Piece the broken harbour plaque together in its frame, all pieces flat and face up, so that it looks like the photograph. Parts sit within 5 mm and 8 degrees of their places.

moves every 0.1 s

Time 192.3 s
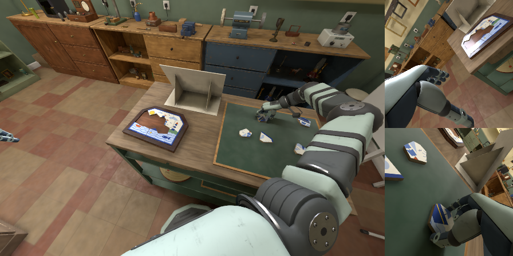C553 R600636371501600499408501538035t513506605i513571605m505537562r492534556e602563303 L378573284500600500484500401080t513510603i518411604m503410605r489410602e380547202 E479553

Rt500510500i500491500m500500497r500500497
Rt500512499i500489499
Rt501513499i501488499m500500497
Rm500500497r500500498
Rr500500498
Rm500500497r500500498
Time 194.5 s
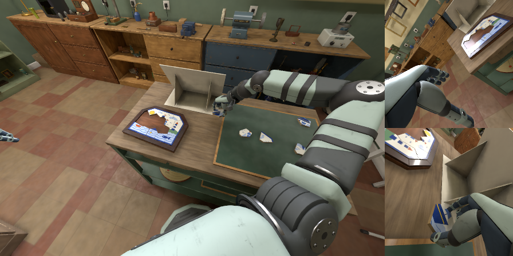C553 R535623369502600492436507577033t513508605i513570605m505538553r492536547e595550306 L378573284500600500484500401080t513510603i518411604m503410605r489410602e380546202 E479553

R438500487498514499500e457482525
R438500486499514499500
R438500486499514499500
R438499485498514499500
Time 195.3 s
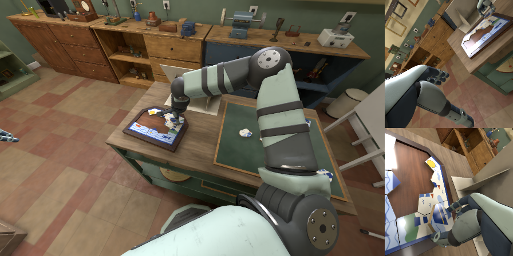C553 R477623355502599486476514596033t513508605i513570605m505538553r492536547e542539320 L378573284500600500484500401080t513510603i518411604m503410605r489410602e381547201 E479553

R449504486499511499500e438507491
R459508488499509498500e449511490
R474511492499506499500
R488512496500503500500
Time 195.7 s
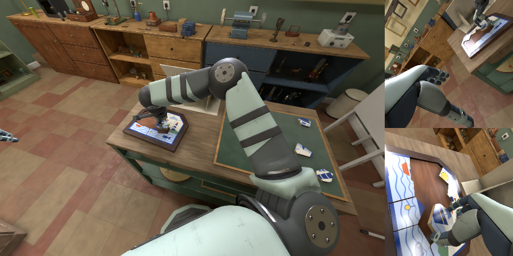C553 R461627351502599484488516598033t513508605i513570605m505538553r492536547e520543316 L378573284500600500484500401080t513510603i518411604m503410605r489410602e381546202 E479553

R497508498
R500503499
hold
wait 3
R502500500
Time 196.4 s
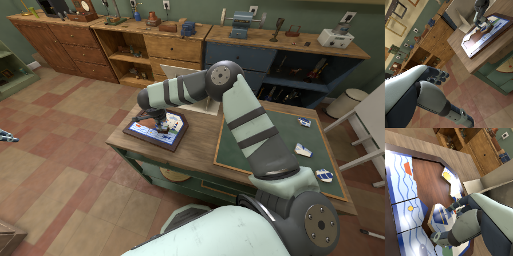C553 R460628351502599484488516598033t513508605i513570605m505538553r492536547e518544316 L378573284500600500484500401080t513510603i518411604m503410605r489410602e381546201 E479553

R503500500
hold
hold
hold
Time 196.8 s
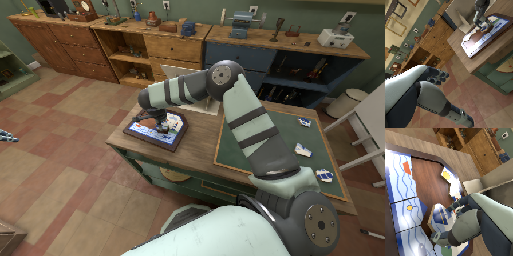C553 R461628351502599485488516598033t513508605i513570605m505538553r492536547e519544316 L378573284500600500484500401080t513510603i518411604m503410605r489410602e381546201 E479553

R500504499500500499500
R499507499500500497500
R500508499
R501506500
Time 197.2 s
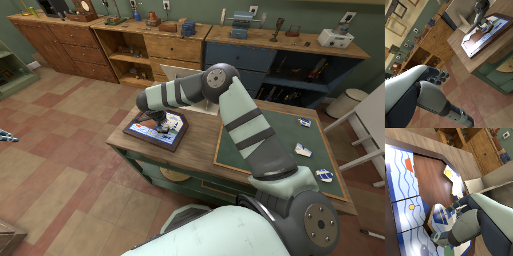C553 R460630351505599484488516598033t513508605i513570605m505538553r492536547e517545316 L378573284500600500484500401080t513510603i518411604m503410605r489410602e381546202 E479553

R502506500
R501507499
R501508499
R501507499
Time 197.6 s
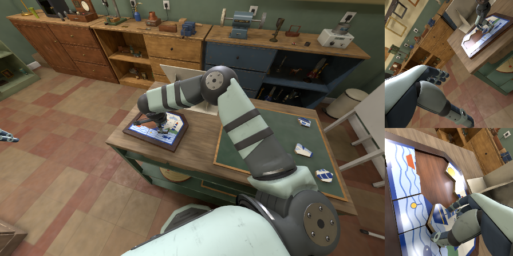C553 R460633351504599484488516598033t513508605i513570605m505538553r492536547e516547316 L378573284500600500484500401080t513510603i518411604m503410605r489410602e381546202 E479553

R501504499
R501502498
hold
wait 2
Rt500506500i500494500
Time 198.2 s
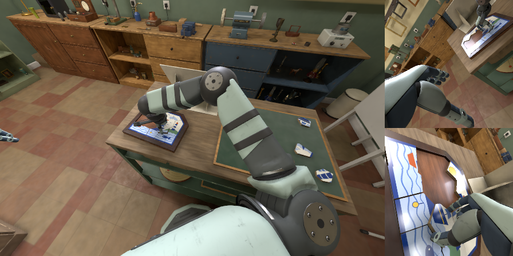C553 R460635350504599484488516598033t513508605i513570605m505538553r492536547e516547316 L378573284500600500484500401080t513510603i518411604m503410605r489410602e381546202 E479553

Rt500499500i500499500
Ri500501500
hold
Rt500499500i500501500
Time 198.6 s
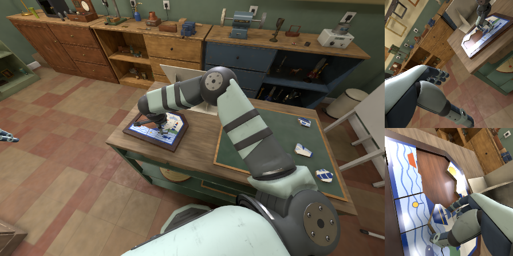C553 R460634350504599484488516598036t513506605i513572605m505538553r492536547e516547316 L378573284500600500484500401080t513510603i518411604m503410605r489410602e381546202 E479553

Ri500501500
Rt500496500i500504500
Rt500497500m500499504r500499503
Rm500500505r500499504
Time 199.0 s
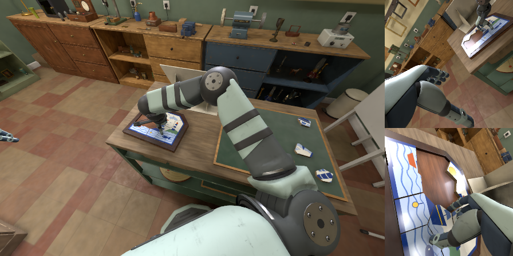C553 R460634350504599484488516598039t513504605i513574605m505538553r492536547e516547316 L378573284500600500484500401080t513510603i518411604m503410605r489410602e381546202 E479553

Rm500500505r500499504
Rm500500505r500499505
Rm500499504r500499505
Rm500499503
